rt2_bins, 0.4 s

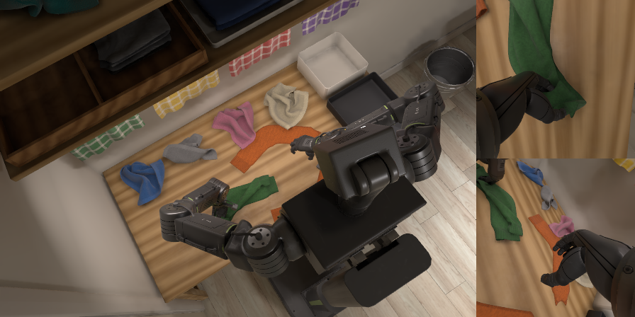R 357 -117 952, 0 0 -100, 87 50 0, 50, tips 13 8 105, 18 71 105, 3 71 105, -10 71 102, -23 72 91. L 334 280 833, -48 62 -62, -38 49 78, 24, tips 12 -22 104, 17 -57 105, 3 -60 104, -10 -57 102, -23 -58 92. Base. Camera -42 253 2288, 36 -11 -93, -51 -85 -10

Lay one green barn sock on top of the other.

0 128 128 128 128 128 128 97 128 128 128 128 128 128 128 128 128 128 128 128 128 128 128 136 118 133 115 119 128 181 128 128 128 129 129 128 128 130 129 128 128 128 128 128 128 128 128 128
